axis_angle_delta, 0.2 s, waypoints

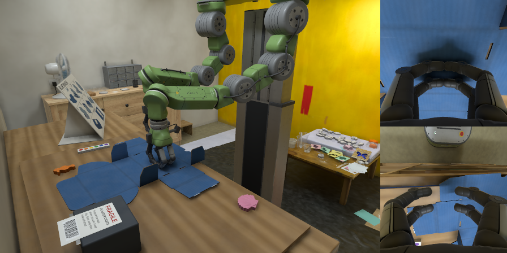R 441 -144 47, 0 14 -99, -3 99 14, 39, tips 18 -27 131, 18 28 131, -18 28 131, -18 -28 131. L 547 49 8, 1 0 -100, -2 100 0, 0, tips 18 7 126, 18 -5 126, -18 -6 127, -18 7 127. Base. Camera 946 735 442, -58 -74 -34, -78 62 -2

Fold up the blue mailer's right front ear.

right position: 0.3 0.0 -0.1; rotation: -0.33 0.94 -0.02 0.2; gripper: 3.9; thumb: 0.0 0.0 0.0; index: 0.0 0.1 0.0; middle: 0.0 0.0 0.0; ring: 0.0 0.0 0.0
left position: -0.4 0.1 -1.6; rotation: 0.08 0.99 0.09 1.0; thumb: 0.0 -0.1 0.2; index: 0.0 0.1 0.1; middle: 0.0 0.3 -0.1; ring: 0.0 -0.4 0.0
base: 0.0 0.0 0.0
